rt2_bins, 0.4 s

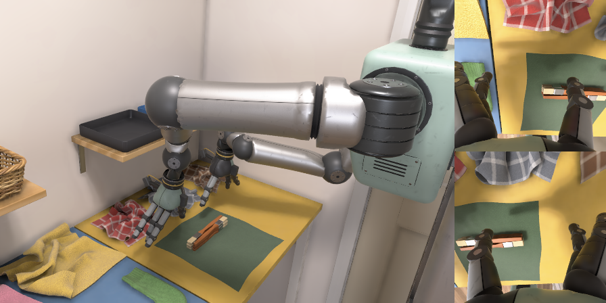R 581 -112 884, 14 0 -99, 0 -100 0, 126, tips 0 -76 145, 23 102 130, 0 74 146, -23 101 131. L 589 135 884, 14 0 -99, 0 -100 1, 126, tips 0 75 145, 23 -103 129, 0 -73 146, -23 -100 131. Base. Camera -24 854 1549, 47 -79 -41, -84 -54 8

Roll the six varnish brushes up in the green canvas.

0 130 129 125 128 128 128 29 128 138 128 128 128 128 128 119 128 128 128 128 130 127 125 128 128 128 32 128 118 128 128 128 128 128 138 128 128 128 128 128 128 128
